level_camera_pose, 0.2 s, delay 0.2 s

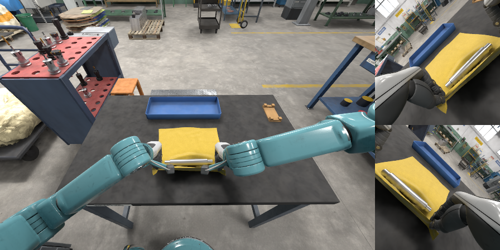R 113 501 245, 0 99 -12, 2 12 99, 0, tips 15 38 126, 21 49 125, 4 45 124. L -108 500 249, 0 99 -12, -2 -12 -99, 0, tips 15 -39 125, 22 -49 125, 4 -46 125. Base. Head 1 49. Camera 1358, 0 75 66, 100 0 0
R528625311500599488502512599000t500500500i500500500m500500500 L473625312500599488498488401000t500500500i500500500m500500500 B500500500 E500500

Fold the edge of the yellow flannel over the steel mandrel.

R529626322499594466501534594000t504533485i497480490m502493496 L473626323500594467498467406000t504470486i496520490m501508495 E501500
